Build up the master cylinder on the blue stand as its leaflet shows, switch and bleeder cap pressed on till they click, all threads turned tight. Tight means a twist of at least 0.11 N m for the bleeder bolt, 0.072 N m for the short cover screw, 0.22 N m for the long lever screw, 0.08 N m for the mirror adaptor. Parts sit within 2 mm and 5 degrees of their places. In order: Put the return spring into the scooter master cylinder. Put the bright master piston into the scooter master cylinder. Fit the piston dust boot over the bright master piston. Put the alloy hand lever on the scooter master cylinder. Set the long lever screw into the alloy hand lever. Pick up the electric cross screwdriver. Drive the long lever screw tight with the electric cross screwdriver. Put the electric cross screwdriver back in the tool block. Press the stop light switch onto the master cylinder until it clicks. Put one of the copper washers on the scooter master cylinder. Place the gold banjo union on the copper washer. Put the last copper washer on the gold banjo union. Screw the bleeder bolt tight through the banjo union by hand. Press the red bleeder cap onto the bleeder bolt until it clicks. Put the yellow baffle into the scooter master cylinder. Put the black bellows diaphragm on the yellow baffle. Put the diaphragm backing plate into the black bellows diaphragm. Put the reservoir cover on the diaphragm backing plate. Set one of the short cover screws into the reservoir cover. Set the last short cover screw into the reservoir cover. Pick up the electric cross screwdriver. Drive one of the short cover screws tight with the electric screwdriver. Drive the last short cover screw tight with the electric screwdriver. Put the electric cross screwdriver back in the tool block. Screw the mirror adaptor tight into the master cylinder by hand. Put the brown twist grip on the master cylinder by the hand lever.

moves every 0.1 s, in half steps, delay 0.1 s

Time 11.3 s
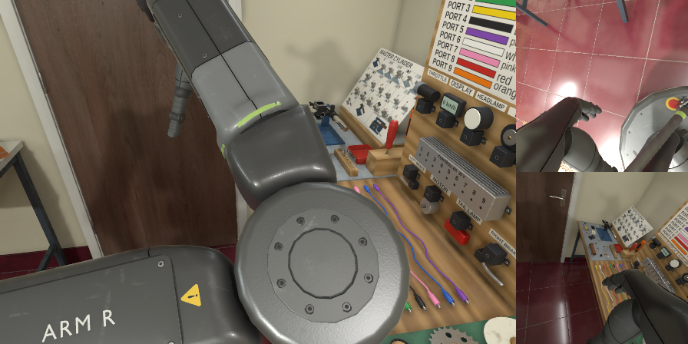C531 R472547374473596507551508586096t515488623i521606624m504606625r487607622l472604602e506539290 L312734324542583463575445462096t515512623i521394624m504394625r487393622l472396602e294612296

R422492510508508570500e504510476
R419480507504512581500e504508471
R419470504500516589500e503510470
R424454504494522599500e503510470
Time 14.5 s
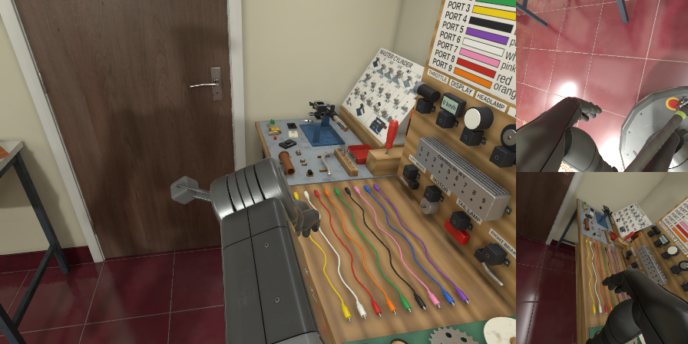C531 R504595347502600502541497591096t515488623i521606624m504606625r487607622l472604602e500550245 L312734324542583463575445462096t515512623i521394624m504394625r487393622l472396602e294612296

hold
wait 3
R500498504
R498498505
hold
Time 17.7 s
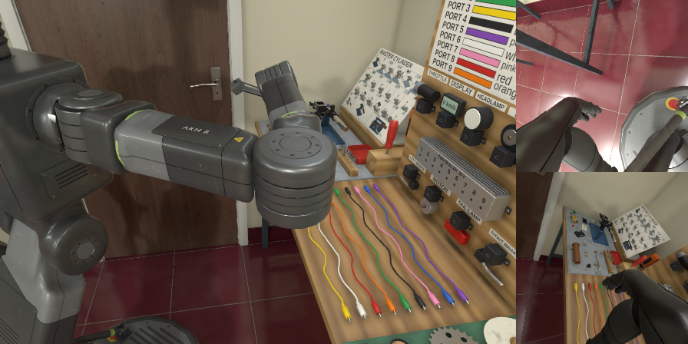C531 R516595442500600501545499589096t515488623i521606624m504606625r487607622l472604602e508550338 L324734427540583461573445459096t515512623i521394624m504394625r487393622l472396602e304612395

B572535495
B571534496
B572534496
B571533496
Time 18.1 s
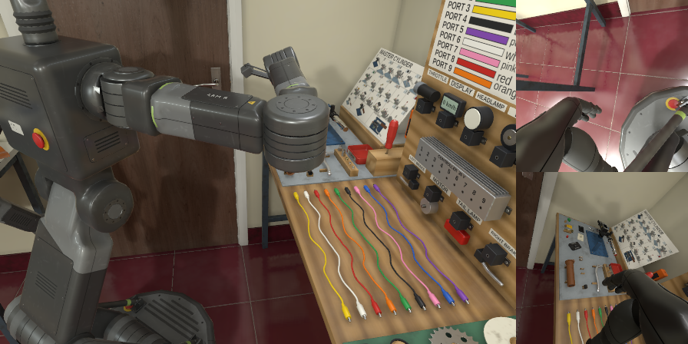C531 R521595477500600501547499588096t515488623i521606624m504606625r487607622l472604602e512550376 L329734464540583461573445458096t515512623i521394624m504394625r487393622l472396602e310612437

B570533495
B568533496
B567532496
B565531496
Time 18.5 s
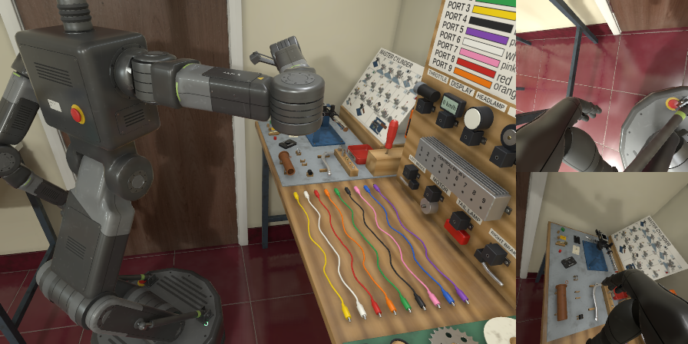C531 R526595503500600501548499588096t515488623i521606624m504606625r487607622l472604602e515550399 L333734492539583461572445457096t515512623i521394624m504394625r487393622l472396602e313612461

B564530496
B561529497
B559528497
B556526497
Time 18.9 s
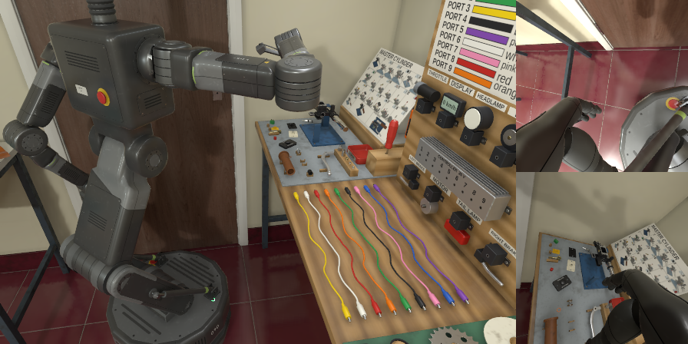C531 R531595532500600501549499587096t515488623i521606624m504606625r487607622l472604602e520550432 L338734524539583460572445457096t515512623i521394624m504394625r487393622l472396602e318612497

B553525497
B548523497
B546522497
B542520497
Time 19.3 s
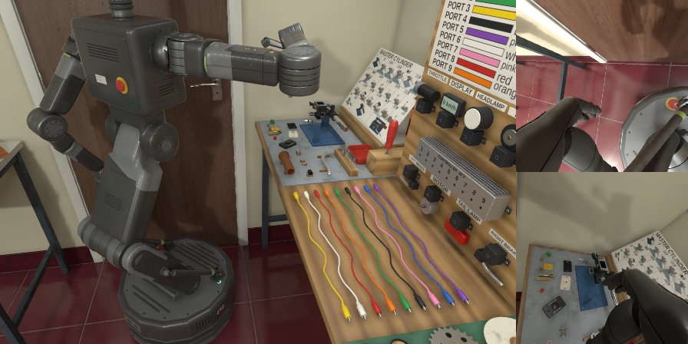C531 R535595554500600501549499587096t515488623i521606624m504606625r487607622l472604602e523550453 L342734547539583460571445456096t515512623i521394624m504394625r487393622l472396602e322612520

B537518498
B532515498
B528513498
B524511498
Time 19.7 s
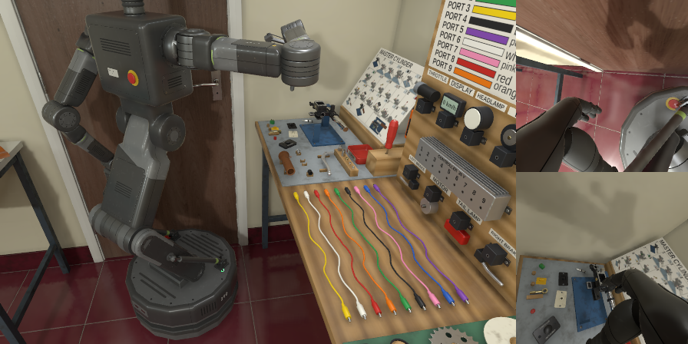C531 R538595568500600501550499587096t515488623i521606624m504606625r487607622l472604602e525550468 L345734563538583459571445455096t515512623i521394624m504394625r487393622l472396602e325612536

B520509499
B515507499
B510505500
B505503500
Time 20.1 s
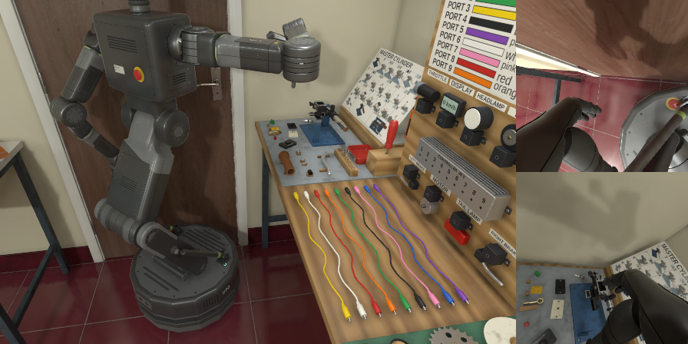C531 R539595575500600501550499587096t515488623i521606624m504606625r487607622l472604602e526550475 L346734570538583459571445455096t515512623i521394624m504394625r487393622l472396602e326612543

hold
hold
hold
hold
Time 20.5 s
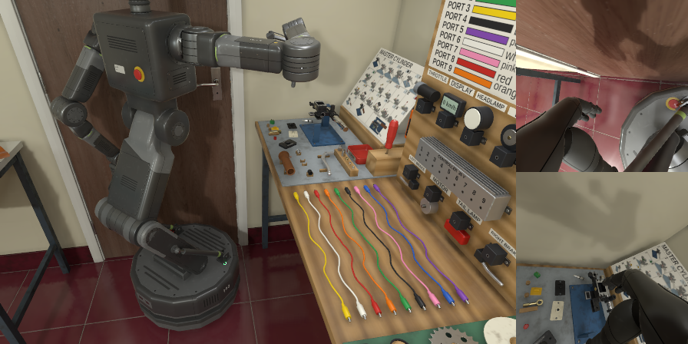C531 R539595575500600501550499586096t515488623i521606624m504606625r487607622l472604602e526550475 L346734570538583460571445455096t515512623i521394624m504394625r487393622l472396602e326612544

hold
hold
hold
hold
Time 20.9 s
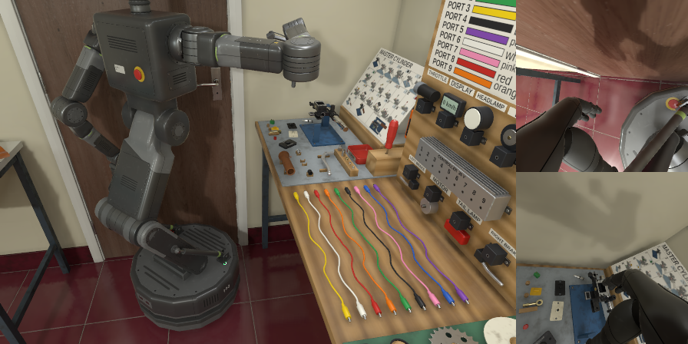C531 R539595575500600501550499587096t515488623i521606624m504606625r487607622l472604602e526550476 L346734570538583459571445455096t515512623i521394624m504394625r487393622l472396602e326612544

hold
Ri499500500m500491500r500498500
Ri497500500m500470494r500475500l501490505
Ri495500500m501448474r501445484l504460505
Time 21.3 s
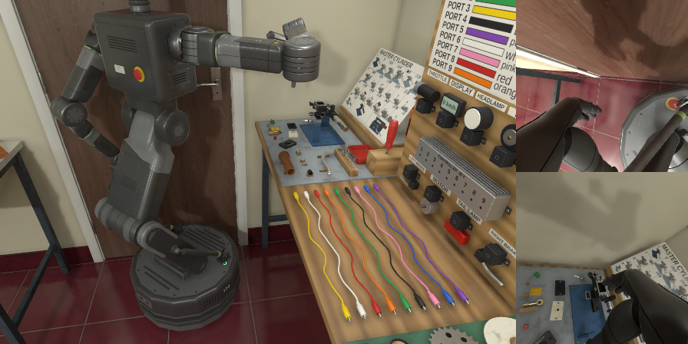C531 R539595575500600501550499587096t515488623i520606624m504593624r487599622l472602603e526550476 L346734570538583459571445455096t515512623i521394624m504394625r487393622l472396602e326612544

Ri495500500m502450454r502441459l507438483
Rm502471458r502463446l506449456
Rm501491476r501488463l503477457
Rl500498475
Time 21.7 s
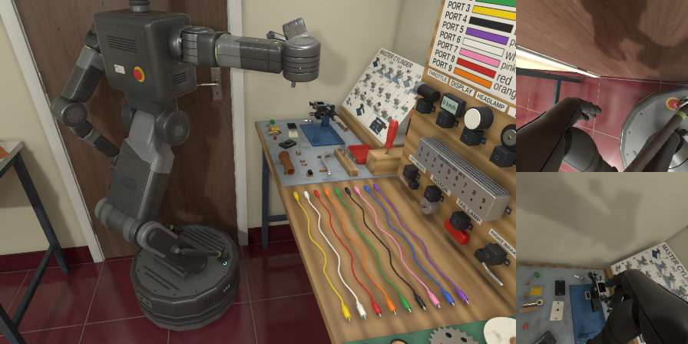C531 R539595575500600501550499586072t515488623i515605624m506544579r489540574l479538575e526550476 L346734570538583459571445455096t515512623i521394624m504394625r487393622l472396602e326612544

Rm500500498r500501497l500500494
Rm500500499r501500498l501500498
R499500503500498500500t500502501i500494502l501501497
R496520493503478501500t500507502i500487502
R495544480507452501500t500512501i500484501
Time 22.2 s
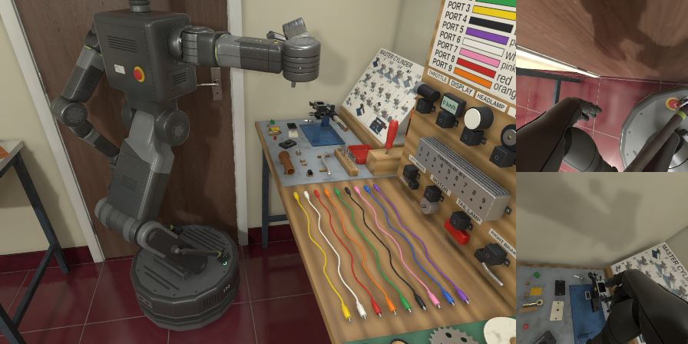C531 R539595575500600501550499587071t515488623i515604624m506544575r490540566l479539561e526550475 L346734570538583459571445455096t515512623i521394624m504394625r487393622l472396602e326612544

R493558472511436499500t500513501i500488500
R495556471514432497500i500491500
R494554474514434497500i500489500
R496552475513434496500t500503498i500489500
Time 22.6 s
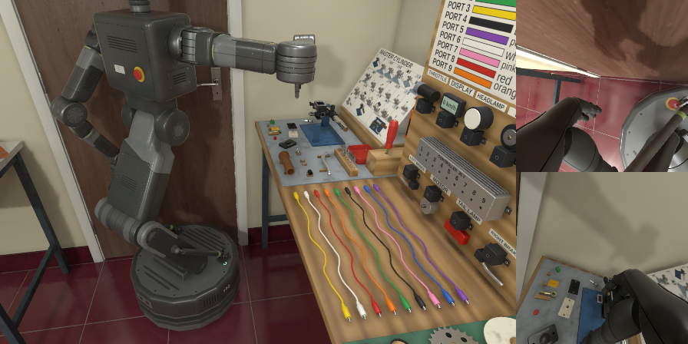C531 R538606570499600508509492599046t515503626i515585626m506544574r491540566l479539559e521550467 L346734570538583460571445455096t515512623i521394624m504394625r487393622l472396602e326612544

R496552478514434493500t500508499i500489500
R495552476513432491500t500510500i500488500
R494554474515428490500t500511500i500487500
R492558470516422487500t500511500i500494500
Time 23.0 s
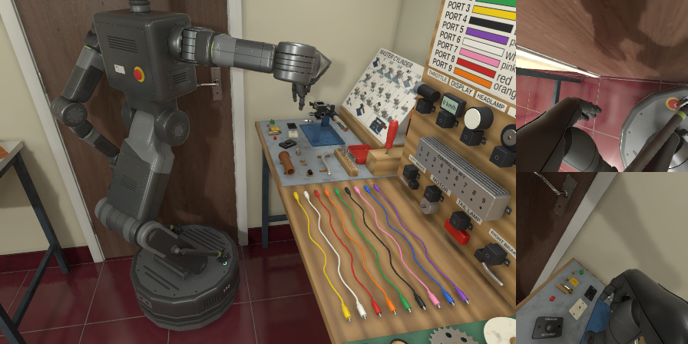C531 R537616565498599516465484593030t515512625i515570626m506544574r491540566l479539559e522551469 L346734570538583459571445455096t515512623i521394624m504394625r487393622l472396602e326612544

R492564470519416484500t500510500i500495500
R492572466519408479500t500511500
R493576463521404476500
R490578462521404474500t500506498i501492497m500500499
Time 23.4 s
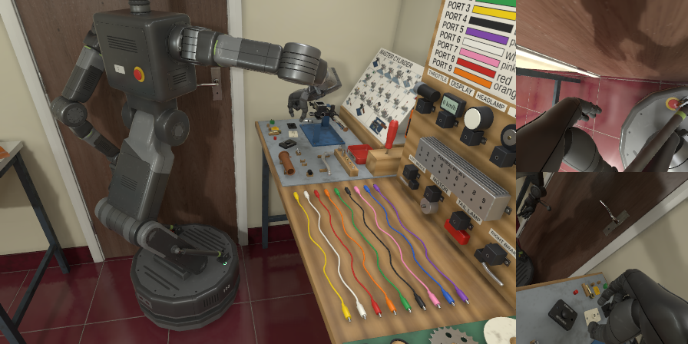C531 R536627559497597526425481563016t515523625i515564626m506544574r491540566l479539559e525553474 L346734570538583459571445455096t515512623i521394624m504394625r487393622l472396602e326612544

R491574464520412472500t500501500i500500499m501500500
R491564469516424474500t500501500i500499500m500500501e515512530
R494552474513440478500t501508499i501494499m500500499r499501499l500500499
R496538482510458484500t501517495i502485495m500500497r500500497l500500497
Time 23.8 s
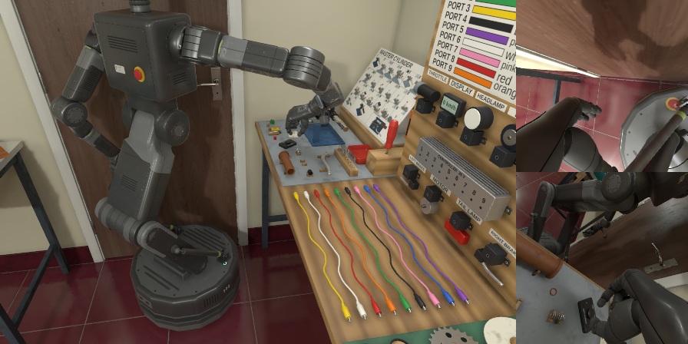C531 R534643551494593537400493502009t515528624i516561625m506544574r491540566l479539559e530558483 L346734570538583459571445455096t515512623i521394624m504394625r487393622l472396602e326612544

R496528488506472490500t499501501i499504501m499500500r500500501l500500501
Rt499495502m500500501l500500501
Rm500500502r500500502
R501498502
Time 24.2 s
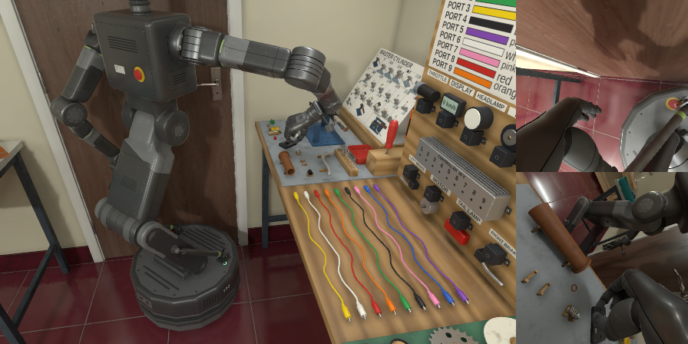C531 R533648549494591540401500485005t515532624i515561625m506544574r490540566l479539559e530559484 L346734570538583459571445455096t515512623i521394624m504394625r487393622l472396602e326612544

hold
Rt500499500
hold
R499506503
R499522503
R499534503
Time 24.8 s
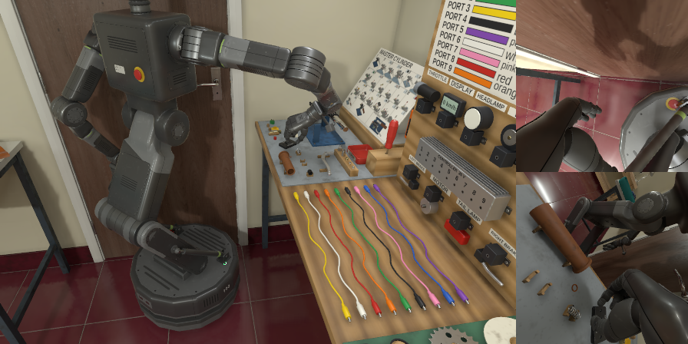C531 R533649549494591540401500486008t515530624i515563626m506544575r490540566l479539559e530559485 L346734570538583459571445455096t515512623i521394624m504394625r487393622l472396602e326612544

R501530502
R501520497
R502508495501500497500
R501502493
